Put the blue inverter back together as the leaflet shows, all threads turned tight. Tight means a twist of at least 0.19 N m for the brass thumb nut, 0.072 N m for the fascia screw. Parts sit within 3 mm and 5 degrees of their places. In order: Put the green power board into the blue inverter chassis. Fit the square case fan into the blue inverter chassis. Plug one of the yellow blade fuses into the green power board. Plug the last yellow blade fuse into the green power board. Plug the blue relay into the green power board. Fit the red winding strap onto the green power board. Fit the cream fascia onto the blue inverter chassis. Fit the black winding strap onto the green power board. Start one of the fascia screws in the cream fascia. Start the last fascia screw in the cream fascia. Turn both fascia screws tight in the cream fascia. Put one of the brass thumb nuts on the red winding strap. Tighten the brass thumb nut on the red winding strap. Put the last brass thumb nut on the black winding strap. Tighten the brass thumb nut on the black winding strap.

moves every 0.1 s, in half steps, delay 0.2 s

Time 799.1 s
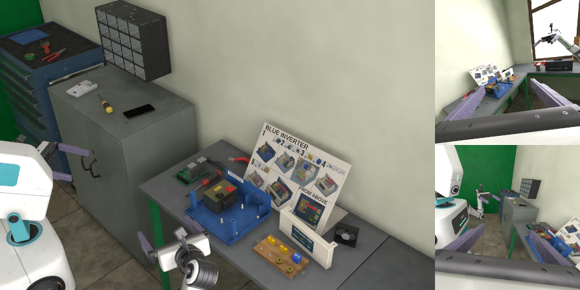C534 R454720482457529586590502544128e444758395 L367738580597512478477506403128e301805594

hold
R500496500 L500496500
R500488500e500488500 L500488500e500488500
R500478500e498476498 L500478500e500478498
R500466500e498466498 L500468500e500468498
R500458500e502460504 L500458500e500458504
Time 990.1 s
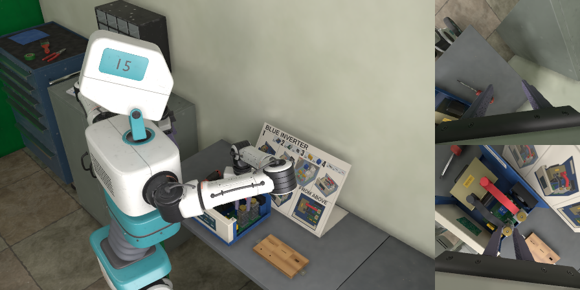C534 R514787569501600500599499488031e537695503 L445771661520594527484476596080e359707663

R500500500500392500500
R500500500500392500500
R500500500500392500500
R500500500500392500500e500500500
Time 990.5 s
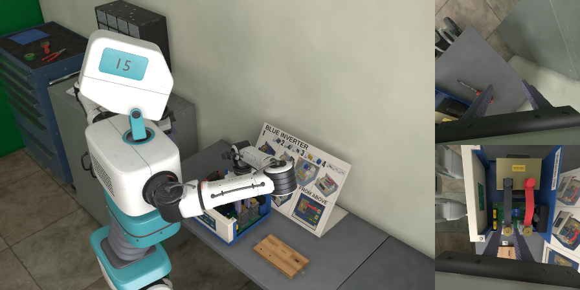C534 R513787569500600500576500565031e537696502 L445771661520594527484476596080e359707663

R500500500500392500500
R500500500500392500500
R500500500500392500500
R500500500500390500500e500500500
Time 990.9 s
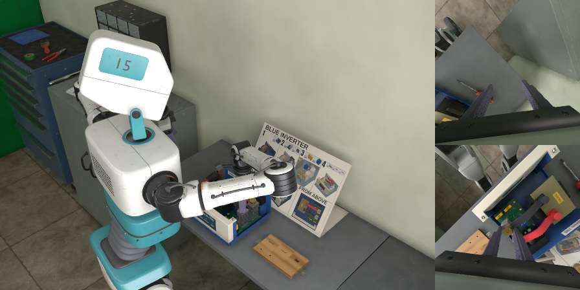C534 R514787569500600500493500600031e537697502 L445771661520594527484476596080e359707663

R500500500498390500500
R500500500498392500500
R500500500500400500469
R500500500500438500500
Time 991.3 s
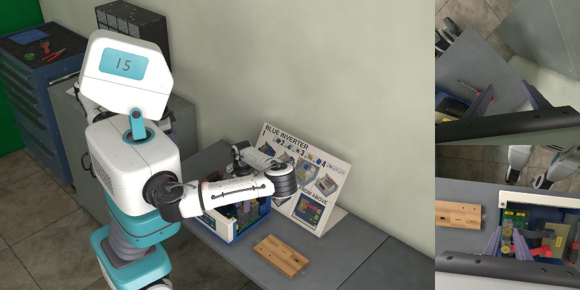C534 R514787569500600500428500569031e537697502 L445770661520594527484476596080e359707663

R500500500500478500500
hold
hold
hold
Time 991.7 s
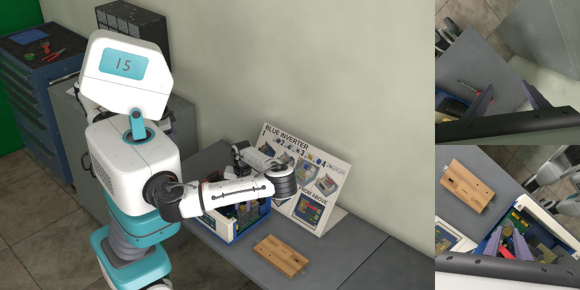C534 R514787569500600500404500528025e537698502 L445771661520594527484476596080e359707663

R500500500500508500500e498490504
R500500500500550500500
R500500500500592500500
R500500500500610500500
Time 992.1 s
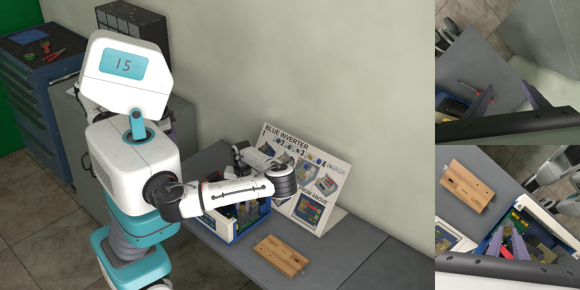C534 R514787569500600500405500530024e537697502 L445771661520594527484476596080e359707663

R500500500500614500500
R500500500500614500500e500496500
R500500500500614500500
R500500500500614498500
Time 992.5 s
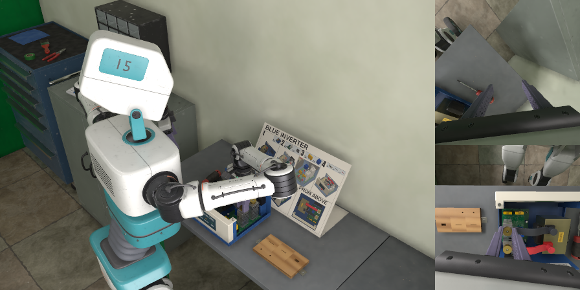C534 R514787569500600500453500588024e537698502 L445770661520594527484476596080e359707663

R500500500500614498500e500494500
R500500500500614500500
R500500500502614500500
R500500500502614500500e498492500
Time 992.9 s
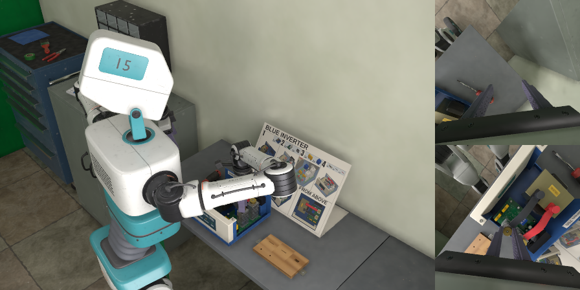C534 R514787569500600500537500593024e537697502 L445771661520594527484476596080e359707663

R500500500500614500500
R500500500500614500500
R500500500500614500500
R500500500500614500500e498490504
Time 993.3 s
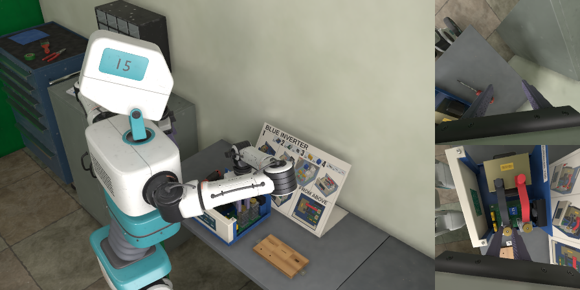C534 R514787569500600500598500520024e537695502 L445771661520594527484476596080e359707663

R500500500500614500500
R500500500500614500500
R500500500500614500500
R500500500500614500500
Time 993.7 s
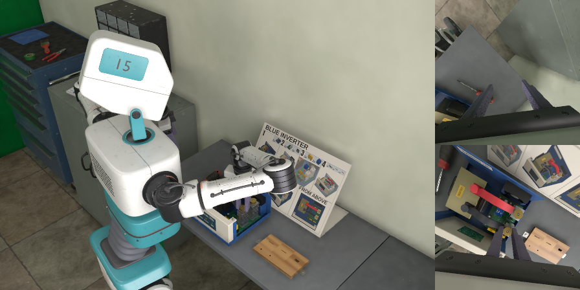C534 R514787570500600500585500447023e536694503 L445771661520594527484476596080e359707663

R500500500500614500500
R500500500500614500500e498490504
R500500500500606500500
R500500500500568500500
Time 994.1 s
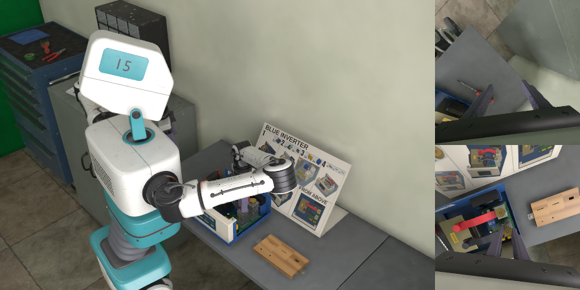C534 R514787569500600500514500401023e536694503 L445770661520594527484476596080e359707663

R500500500500528500500
hold
hold
R502500500500504500511
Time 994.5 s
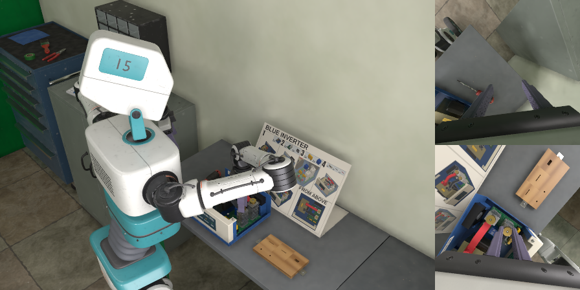C534 R513787569500600500466500406023e536693503 L445771661520594527484476596080e359707663

hold
hold
R500500500
R500496500500502498500
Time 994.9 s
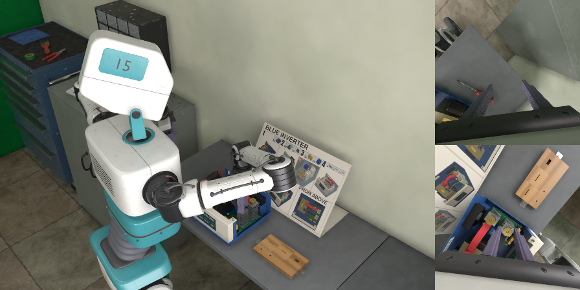C534 R514787569500600500465500406034e536693503 L445771661520594527484476596080e359707663

R502480498502502494500
R509462491507500490540
R520456475509500489540
R531460456509500487524
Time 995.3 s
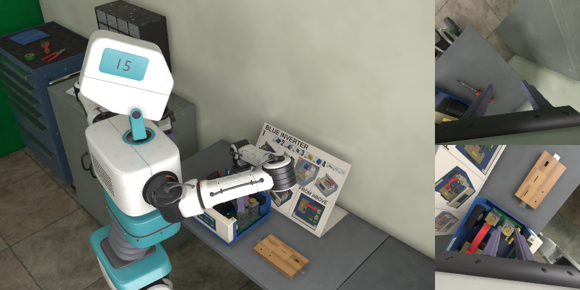C534 R514784569503600502463503407045e536692502 L445771661520594527484476596080e359707663

R542468441509500483500
R549474435511500481500e487490399
R545480439511500483500e483498402
R538482445509500485500e478504412
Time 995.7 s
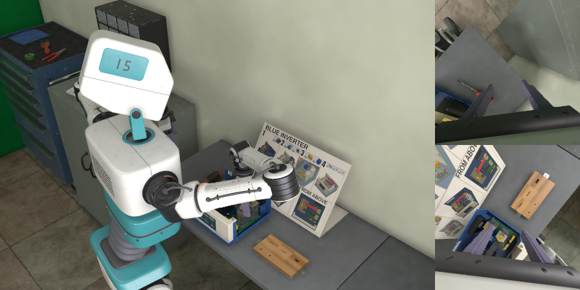C534 R522776559514598510465515408080e535687487 L445771661521594527484476596080e359707663

R534484452507500488500e477510426
R529486462505500490500e480514438
R522490470503500492500e483510455
R514494479502500494500e486506469
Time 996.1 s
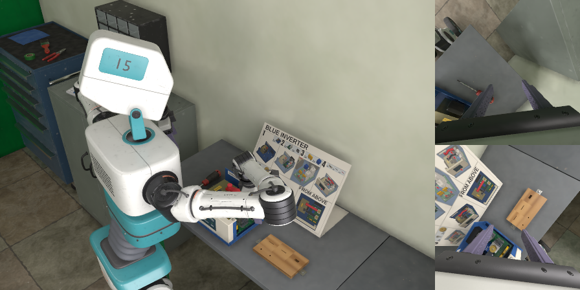C534 R530772547524595518467525409080e531688466 L445770661521594527484476596080e359707663

R507496490
R502500496500500498500
hold
hold
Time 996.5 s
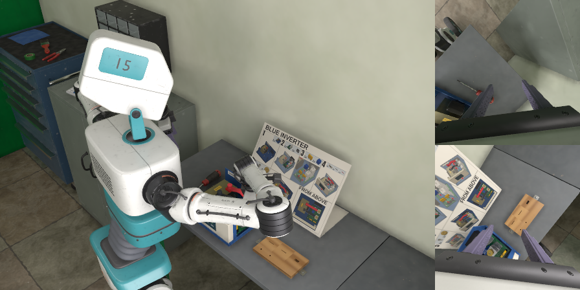C534 R533770544528594520468528410080e528690459 L445771661520594527484476596080e359707663

hold
hold
hold
hold
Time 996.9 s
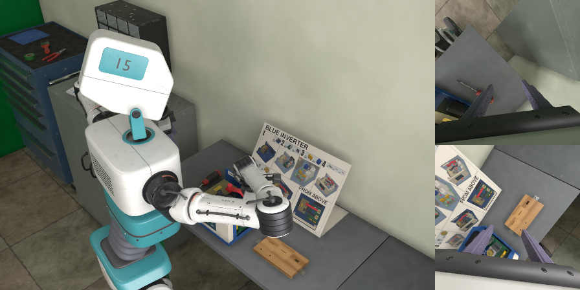C534 R533771544528594520468528410080e528690459 L445771661520594527484476596080e359707663

hold
hold
hold
hold
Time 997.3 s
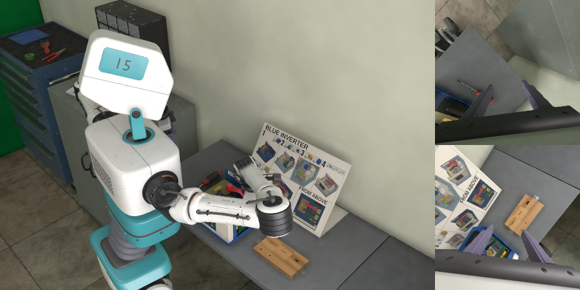C534 R533771544528594520468528410080e528690459 L445771661520594527484476596080e359707663

done
